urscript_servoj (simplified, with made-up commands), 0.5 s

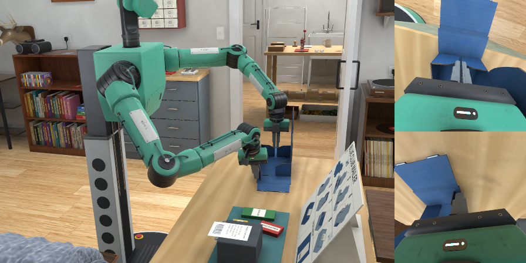R joints 42 35 -53 99 57 -81 -41, 592 -143 858, 14 28 -95, -99 4 -13, 0. L joints 91 21 -116 78 97 -65 -36, 662 109 893, 0 0 -100, 100 -3 0, 3. Torso joints 698. Base. Camera 686 -1646 1563, -20 92 -32, 98 20 -4
right: servoj([0.7256, 0.6031, -0.9256, 1.7220, 1.0019, -1.4199, -0.7070])
right: rq_move(255)
left: servoj([1.5928, 0.3587, -2.0332, 1.3549, 1.6912, -1.1307, -0.6323])
left: rq_move(247)
set_torso([0.698])
set_base([0.000, 0.000, 0.0000])

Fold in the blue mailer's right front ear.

right: servoj([0.8796, 0.3820, -1.0319, 1.4945, 0.9054, -1.5889, -0.6420])
left: servoj([1.5803, 0.3558, -2.0379, 1.3479, 1.6896, -1.1242, -0.6360])
left: rq_move(237)
